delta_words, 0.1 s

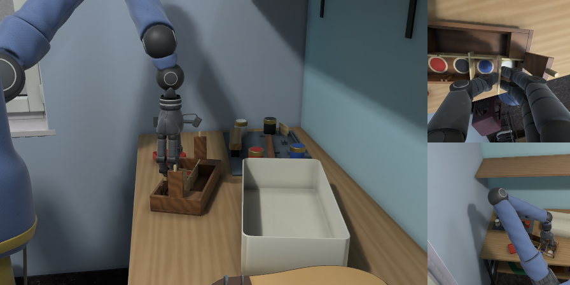R -123 516 1191, -1 100 -7, -20 -8 -98, 0, tips 0 -10 176, 15 10 178, -15 10 177. Base. Camera 616, 0 34 94, 100 1 0

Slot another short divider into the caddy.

R right 1 down 4 tipaway 0t500528483i500478489m500478489
